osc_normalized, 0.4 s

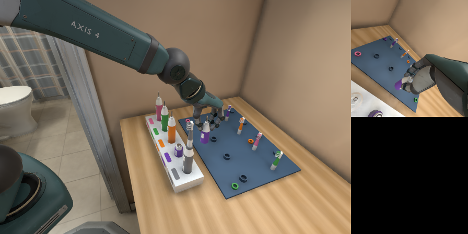R 464 -346 137, -1 -3 -100, 77 -64 1, 17, tips 14 29 124, 22 61 126, 4 63 125. Base. Camera 53 -459 485, 70 38 -61, 49 -87 2

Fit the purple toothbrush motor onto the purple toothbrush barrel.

[-0.353, 0.306, 0.067, 0.000, 0.000, 0.000, 0.95, 0.000, 0.000, 0.000, 0.000, 0.000, 0.000, 0.000, 0.000, 0.000, 0.000, 0.000, 0.000]
